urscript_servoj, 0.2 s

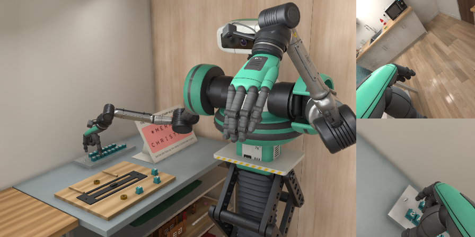R joints -33 34 65 96 25 -75 38, 140 -752 77, -1 0 -100, 12 -99 0, 47, tips 15 5 126, 15 90 127, 6 44 74, -10 40 66, -22 39 60. L joints 91 30 -31 77 46 -113 21, 562 248 494, 0 0 -100, -100 0 0, 96, tips 15 12 123, 21 -106 124, 4 -106 125, -13 -107 122, -28 -104 102. Torso joints 343. Base. Camera 1192 578 728, -75 -59 -29, -61 79 -3
servoj([-0.5833, 0.5962, 1.1319, 1.6776, 0.4403, -1.3020, 0.6682]) # right
rq_move(131) # right
set_thumb([0.015, 0.005, 0.126]) # right
set_index([0.015, 0.090, 0.127]) # right
set_middle([0.006, 0.044, 0.074]) # right
set_ring([-0.010, 0.040, 0.066]) # right
set_little([-0.022, 0.039, 0.060]) # right
servoj([1.5822, 0.5155, -0.5332, 1.3454, 0.8017, -1.9650, 0.3581]) # left
rq_move(0) # left
set_thumb([0.015, 0.012, 0.123]) # left
set_index([0.021, -0.106, 0.124]) # left
set_middle([0.004, -0.106, 0.125]) # left
set_ring([-0.013, -0.107, 0.122]) # left
set_little([-0.028, -0.104, 0.102]) # left
set_torso([0.343])
set_base([0.000, 0.000, 0.0000])

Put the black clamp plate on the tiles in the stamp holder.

rq_move(65) # right
set_thumb([0.015, -0.012, 0.123]) # right
set_index([0.015, 0.105, 0.123]) # right
set_ring([-0.010, 0.040, 0.065]) # right
set_base([0.000, 0.000, 0.0002])
